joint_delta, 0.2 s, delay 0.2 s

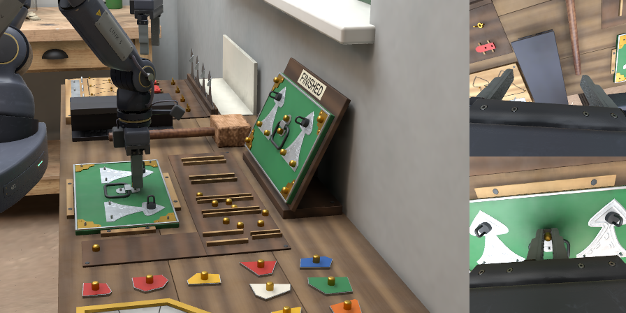R joints -32 53 2 103 -29 40 39, 395 34 28, 0 0 -100, 33 -94 0, 12. L joints 17 2 -15 100 -18 68 -27, 330 451 228, 0 0 -100, 0 -100 0, 110. Torso joints 504. Base. Camera 775 -1411 590, -12 94 -32, 99 13 1

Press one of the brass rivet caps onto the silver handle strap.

R506517498496499486498488 L500501500499500500500500 B500500500
